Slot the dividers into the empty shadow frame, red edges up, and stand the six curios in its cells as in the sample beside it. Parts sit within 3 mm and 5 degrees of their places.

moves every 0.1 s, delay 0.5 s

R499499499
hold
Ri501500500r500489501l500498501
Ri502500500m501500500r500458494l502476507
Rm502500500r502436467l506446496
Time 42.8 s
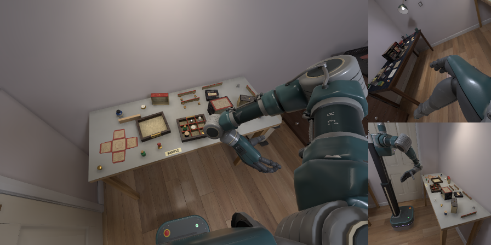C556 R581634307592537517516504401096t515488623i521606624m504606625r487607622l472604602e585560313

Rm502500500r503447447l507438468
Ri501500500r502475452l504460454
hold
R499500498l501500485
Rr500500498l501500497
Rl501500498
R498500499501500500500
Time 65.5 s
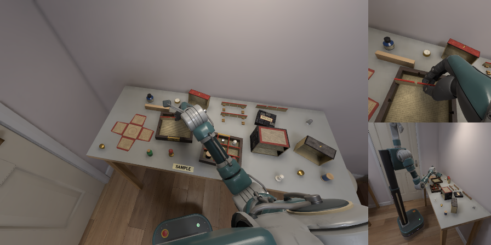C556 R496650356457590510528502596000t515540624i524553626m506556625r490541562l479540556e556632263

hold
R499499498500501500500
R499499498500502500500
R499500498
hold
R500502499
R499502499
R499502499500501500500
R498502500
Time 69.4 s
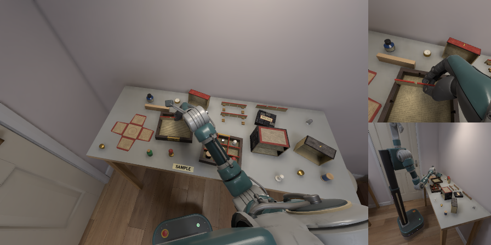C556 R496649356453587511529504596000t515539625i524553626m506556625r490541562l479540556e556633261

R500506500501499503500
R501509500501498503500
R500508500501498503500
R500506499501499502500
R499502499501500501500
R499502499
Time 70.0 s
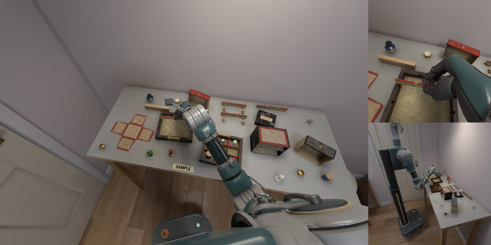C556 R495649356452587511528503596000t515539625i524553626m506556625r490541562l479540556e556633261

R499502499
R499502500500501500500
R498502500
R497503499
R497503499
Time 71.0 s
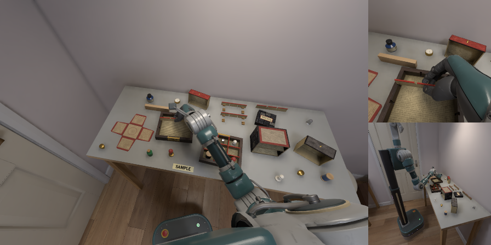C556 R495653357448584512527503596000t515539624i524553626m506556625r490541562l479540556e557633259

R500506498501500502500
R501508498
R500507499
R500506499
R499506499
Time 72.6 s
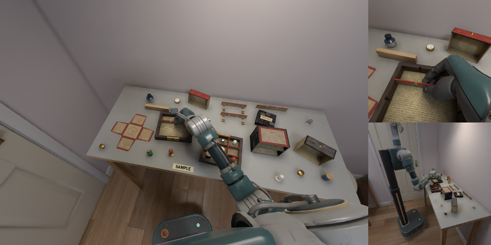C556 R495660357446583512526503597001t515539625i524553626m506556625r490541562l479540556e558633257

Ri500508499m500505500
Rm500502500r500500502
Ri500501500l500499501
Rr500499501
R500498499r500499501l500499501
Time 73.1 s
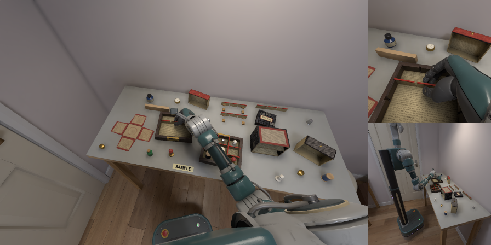C556 R495660357446583512526503597010t515534625i524558626m506561625r490541563l479540556e558633257

R500489499
R502478499
R510471501
R522470502
R536476505501501499500
R546483506502501498500
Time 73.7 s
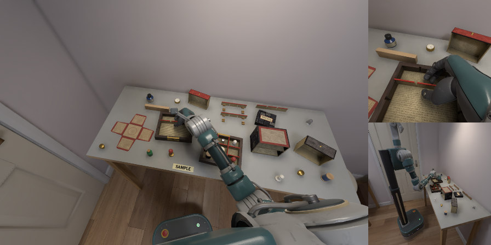C556 R495659357446583512526503597019t515530625i524564626m506564625r490540565l479539559e558633257

R551489506502501499500
R551492506502500499500
R551494507503501498500e537485495
R552495507503501498500e536484494
R552496507503501499500e533484493
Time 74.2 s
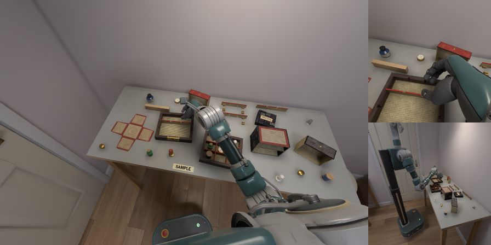C556 R507646359447584513527502596019t515530625i524564626m506564625r490540566l478539559e565631260

R552497507503501499500
R552497507503501498500
R552498507503501498500
R552499507503502498500
R552500507503502498500
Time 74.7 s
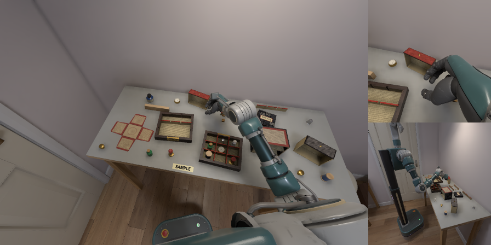C556 R535642363449584518528497596019t515530625i524564626m506564625r490540566l478539559e583624257

R552501507503501498500
R552501507503501498500
R552502507503502498500
R551503507503502498500
R552504507503501498500
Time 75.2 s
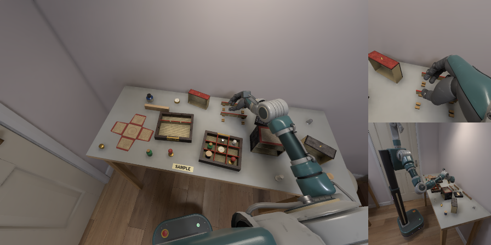C556 R563642368452585524530491595019t515530625i524564626m506564625r490540566l478539559e597615253

R552504507503501498500
R552505507503501499500
R551506507502501499500
R548507507502501498500
R543508506502501498500
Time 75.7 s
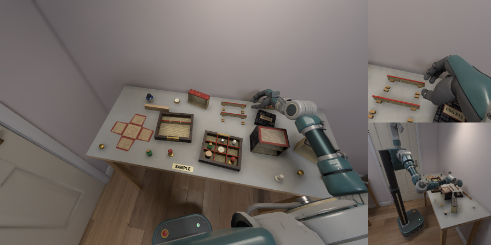C556 R591643372455585529532485594019t515530625i524564626m506564625r490540566l478539559e607606252

R529511505
R515511504501501499500
R505507501
R501502499
hold
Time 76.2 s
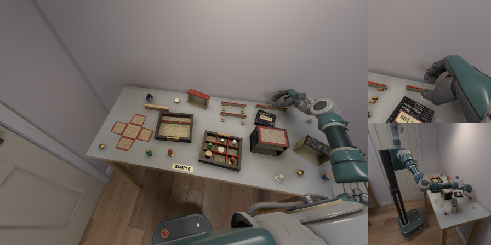C556 R619647377457584533533480592019t515530625i524564626m506564625r490540566l478539559e608602259

hold
hold
hold
R498497499
R498497498
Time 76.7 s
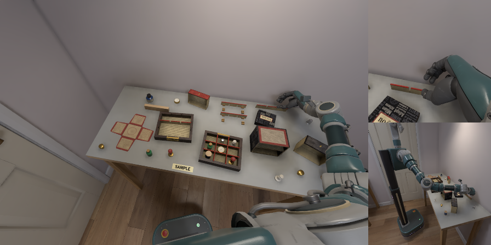C556 R625651378458584534534479592019t515530625i524564626m506564625r490540566l478539559e605603265

hold
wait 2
R497504500t500501500i500498500m500498501
R495509501500501500500
R493514502m500498500
R492515502501501500500
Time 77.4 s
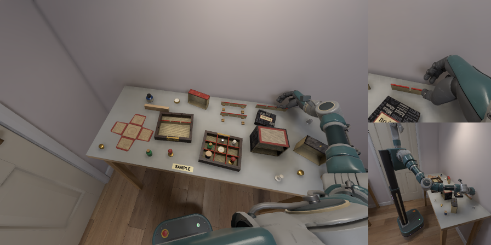C556 R625651378458584534534479592019t515530625i524564626m506564625r490540566l478539559e605603265

R492514502
R493511502
R495507501
R496505499
R498502499m500501500
hold
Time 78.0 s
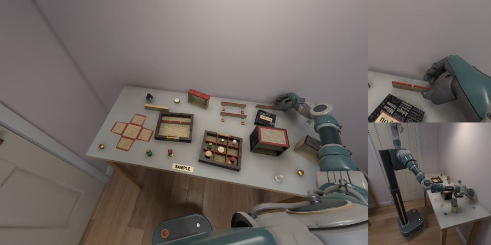C556 R623657379458584535535479591016t515531625i524562626m506562625r490540566l478539559e602606267

hold
R499498499t500505499i500496499m500498500
Rt500507499i500494499m500496500
Ri500495500m500495500
Rt500504500i500496500m500495500
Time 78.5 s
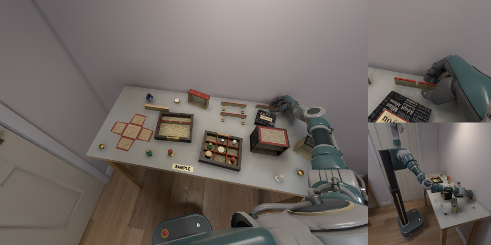C556 R621661380459584535535479591016t515531625i524562626m506562625r490540566l478539559e600608268

Rt500503500i500496500m500495500
Rt500503500i500495500m500495500
Rt500504500i500496500m500495500
Rt500502499i499500499m500499499
R499498498t501503499r500500499l501501499
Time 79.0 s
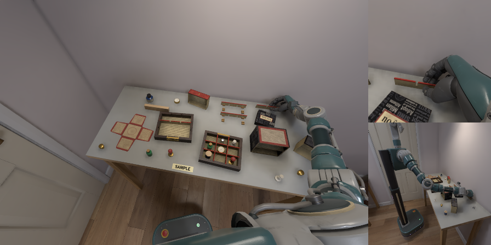C556 R621661380459584535535479591005t515537624i524557625m506558625r490540566l478539559e599608268

R498491498r500501498l501501498
R498482499t501504499i500499500m500498499
R499478498t500503499i500498500r500501498l500500498
R499480498
R499487499
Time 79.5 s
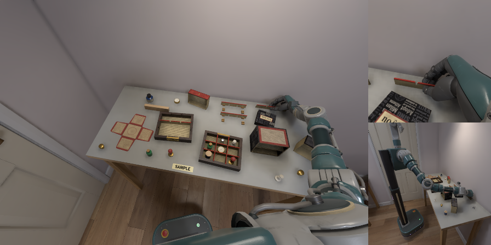C556 R621661380459584535535479591001t515538625i524554625m507554626r490540566l478539559e600608268

R498495499
hold
hold
hold
hold
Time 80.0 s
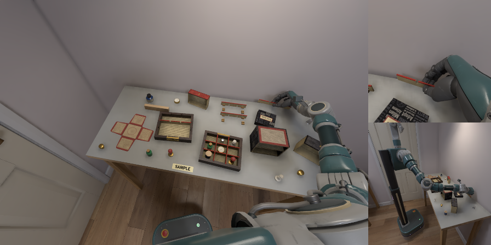C556 R621653380459584536535479591000t515539624i524554625m507554625r490541563l479540557e603605266

hold
R500499498
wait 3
R491493497
R482488494499500499500
R470486490499499499500
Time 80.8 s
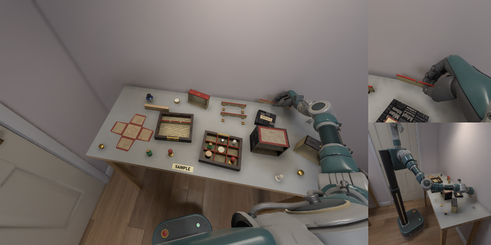C556 R621653380459584535535479591000t515539624i524554625m507554625r490541563l479539557e603605265

R460487488499498500500
R453489487499498500500
R450489486498498500500
R448490485498497500500
R448491485498497501500
R449492486498497501500
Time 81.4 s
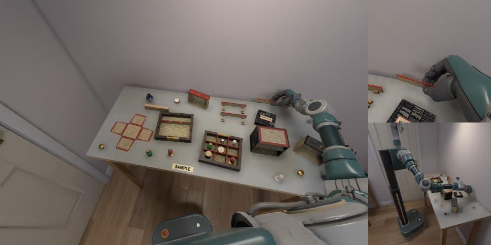C556 R614649378459585535535479591000t515539624i524554625m507554625r490541563l479539557e606604260

R449492486498497500500
R449494486498497500500
R449495486498497500500
R449495486498497500500
R449495486498496500500
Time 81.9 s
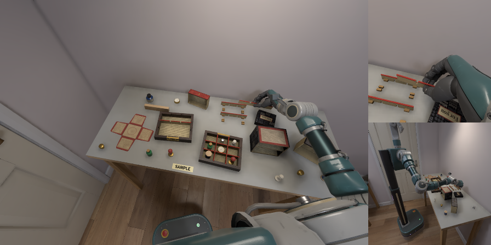C556 R589644372458586530531482593000t515539624i524554625m507554625r490541563l479539557e607606252

R449497485498496500500
R449498485498497500500
R449498486498497500500
R449499486498497500500
R449499486498496500500
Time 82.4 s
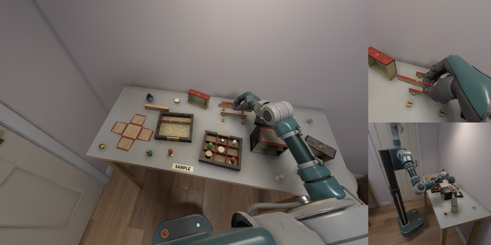C556 R562641365457587525526485595000t515539624i524554625m507554625r490541563l479539557e599614250

R449500486498497500500
R450501486498497500500
R449503486498497500500
R450505486
R450506486499498500500
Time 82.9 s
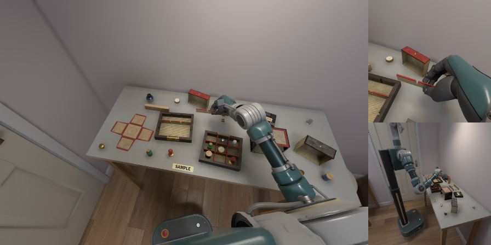C556 R535640358456588519520489597000t515539624i524554625m507554625r490541563l479539557e588622253

R455510487499498500500e473508502
R462514489499498500500
R478518493
R492520497
R499513499
